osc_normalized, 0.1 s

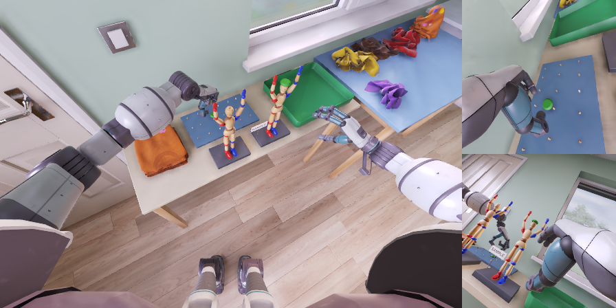R 581 -360 892, 56 65 -51, 34 39 86, 100, tips 22 -2 153, 34 118 154, 9 118 154. L 752 109 797, -1 0 -100, -90 44 1, 30, tips 24 -23 136, 24 -92 136, 8 -54 93. Base. Camera 111 0 1517, 47 0 -88, 1 -100 0

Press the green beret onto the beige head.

[0.000, 0.000, 0.000, 0.000, 0.000, 0.000, -0.67, 0.000, 0.000, 0.000, 0.000, 0.000, 0.000, 0.000, 0.000, 0.000, 0.021, -0.014, -0.024, 0.000, 0.000, 0.000, 0.53, 0.000, 0.020, -0.011, -0.006, -0.018, 0.007, 0.000, 0.000, 0.006, 0.000, 0.000, 0.000]
